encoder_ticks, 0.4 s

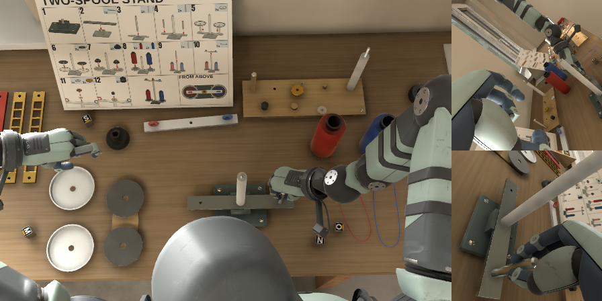R joints 105 12 8 118 -27 22 -82, 370 -90 854, -1 0 -100, 45 89 -1, 3, tips 13 30 104, 20 45 105, 5 46 105, -9 35 48. L joints 147 44 -30 111 -54 -45 -93, 383 278 1074, 9 -41 -91, -19 89 -42, 28, tips 13 -11 90, 13 -67 91, 5 -36 62, -8 -34 55. Torso joints 827. Base. Camera 77 30 1935, 35 0 -94, -3 -100 -1
3240,2188,2137,3387,1746,2293,1111,3,13,30,104,20,45,105,5,46,105,-9,35,48,3720,2544,1705,3307,1436,1540,991,28,13,-11,90,13,-67,91,5,-36,62,-8,-34,55,827,0,0,2048

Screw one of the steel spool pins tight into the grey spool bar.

3206,2175,2282,3476,2059,2657,1622,0,14,42,100,18,38,103,4,39,102,-9,36,47,3723,2542,1705,3308,1436,1540,992,28,13,-11,90,13,-68,91,5,-37,62,-8,-34,54,826,0,0,2048
